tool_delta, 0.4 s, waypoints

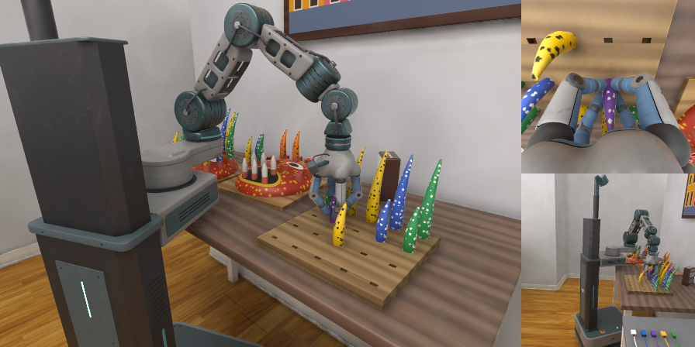R 177 342 720, 0 100 0, 2 0 100, 18, tips 0 -17 156, 19 0 157, 0 20 157, -18 0 157. Base. Camera 1203, -1 32 95, 100 3 0

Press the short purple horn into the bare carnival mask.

R528527464500500500485t500521488i469500480m500467478r531500480 B500500500
